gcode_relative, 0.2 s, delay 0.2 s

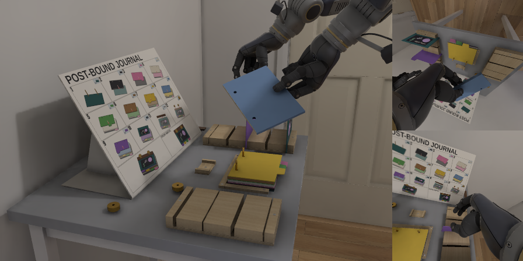R 629 -161 190, 9 33 -94, 96 -29 -1, 25, tips 15 27 124, 24 67 125, 6 67 125, -10 40 66, -22 39 60. L 523 54 224, 79 51 -33, -6 61 79, 1, tips 15 -37 124, 24 -53 126, 6 -54 125, -10 -43 56, -22 -42 51. Base. Camera 445 814 414, 30 -89 -34, -95 -31 -3

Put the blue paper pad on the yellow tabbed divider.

T1 G91 G1 X0.0 Y0.0 Z0.0 A0.0 B0.0 C0.0 S25.2
T2 G91 G1 X-3.8 Y-13.2 Z-20.3 A7.3 B0.5 C-8.4 S0.0
